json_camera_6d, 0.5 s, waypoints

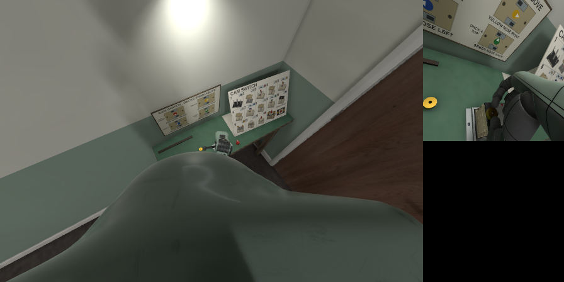R 49 20 991, 0 43 90, 9 -90 43, 6, tips 16 38 129, 28 73 131, 8 54 84, -13 50 74. Camera 965, 0 -45 -89
{"arm": {"position": [0.049, 0.020, 0.991], "rotation": [-0.996, -0.080, 0.039, 0.089, -0.900, 0.427], "gripper": 0.006, "thumb": [0.016, 0.038, 0.129], "index": [0.028, 0.073, 0.131], "middle": [0.008, 0.054, 0.084], "ring": [-0.013, 0.050, 0.074]}}

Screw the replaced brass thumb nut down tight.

{"arm": {"position": [0.049, 0.021, 0.992], "rotation": [-0.996, -0.081, 0.039, 0.090, -0.900, 0.427], "gripper": 0.011, "thumb": [0.022, 0.035, 0.128], "index": [0.024, 0.079, 0.131], "middle": [0.008, 0.054, 0.084], "ring": [-0.013, 0.050, 0.074]}}
